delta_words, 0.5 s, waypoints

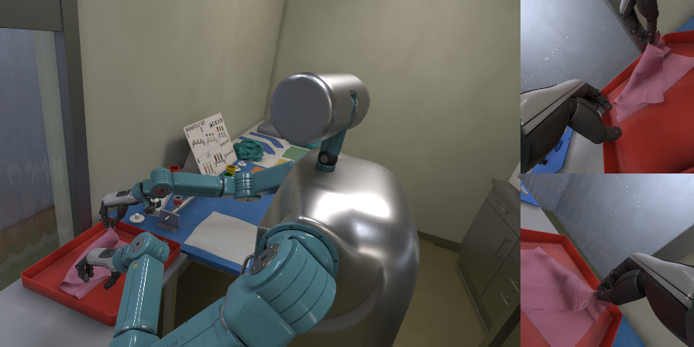R -374 618 798, -26 97 -2, -96 -26 -7, 0, tips 14 39 125, 22 50 125, 4 49 127. L -314 646 597, -25 97 6, 94 26 -22, 37, tips 15 -21 124, 21 -73 125, 4 -72 125. Base. Camera 724, 7 41 91, 98 -17 0

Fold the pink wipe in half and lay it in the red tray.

R right 6 down 4 near 2 tipright 1t506536482i497479489m500487492 L left 1 tipaway 0 close 1t500500500i500500501m500499500 B500500500
